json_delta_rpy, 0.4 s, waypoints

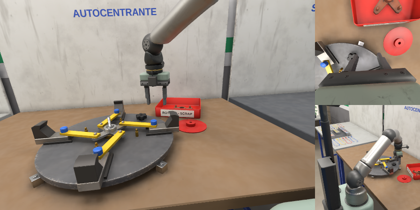R 611 286 110, 7 -2 -100, -33 -94 0, 58. Camera -4 332 287, 95 -8 -30, -9 -99 -5

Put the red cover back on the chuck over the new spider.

{"arm": {"position": {"x": -28.4, "y": -131.6, "z": -52.9}, "rotation": {"roll": 1.2, "pitch": 3.8, "yaw": 0.1}}}
